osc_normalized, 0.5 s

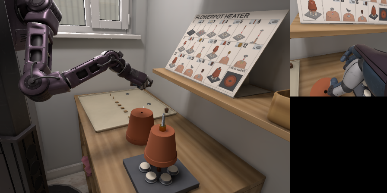R 108 -546 1065, 55 -15 -82, -18 -98 6, 28, tips 13 11 91, 13 68 91, 5 36 62, -8 33 55, -18 33 50. Base. Camera -659 -603 1319, 93 5 -37, 7 -100 5

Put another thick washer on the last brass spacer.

[0.700, 0.178, 0.122, 0.008, 0.030, 0.354, 0.30, 0.000, 0.000, 0.000, 0.000, 0.000, 0.000, 0.000, 0.000, 0.000, 0.000, 0.000, 0.000, 0.000, 0.000, 0.000, 0.000, 0.000, 0.000]
